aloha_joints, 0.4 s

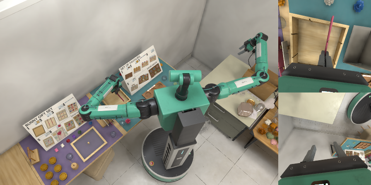R joints 86 89 -74 64 -69 95 106, 475 -751 281, 28 36 -89, -79 61 0, 62. L joints 64 78 -77 121 77 -81 70, 454 404 86, 3 2 -100, 44 -90 0, 2. Torso joints 652. Base. Camera -562 411 1630, 53 -11 -84, -24 -97 -2
[1.121, 1.361, -1.351, 2.113, 1.337, -1.416, 1.213, 0.02, 1.510, 1.554, -1.284, 1.113, -1.204, 1.657, 1.847, 0.56, 0.652, 0.000, 0.000, 0.000]

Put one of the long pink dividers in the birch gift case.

[1.108, 1.368, -1.358, 2.137, 1.311, -1.400, 1.226, 0.00, 1.510, 1.554, -1.284, 1.112, -1.204, 1.657, 1.847, 0.56, 0.652, 0.000, 0.000, 0.000]
